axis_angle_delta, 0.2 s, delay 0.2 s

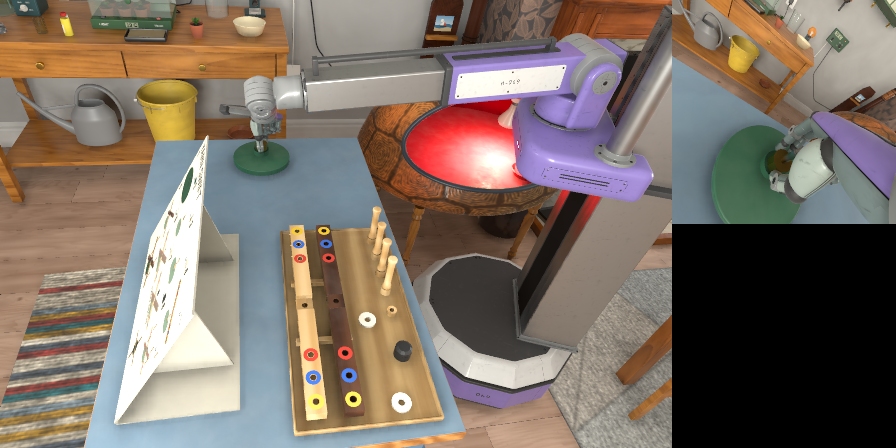R 829 182 55, 1 0 -100, 24 -97 0, 25, tips 14 27 122, 23 67 122, 6 67 123, -8 28 65, -17 31 57. Camera 427 1177 730, 13 -73 -67, -97 -24 8

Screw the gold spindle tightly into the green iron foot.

position: 0.0 -0.1 0.0; rotation: -0.05 0.04 -1.00 4.9; gripper: 2.8; thumb: 0.1 -0.2 0.0; index: 0.0 0.1 0.0; middle: 0.0 0.2 0.0; ring: 0.0 0.0 -0.1; little: 0.0 0.0 0.1
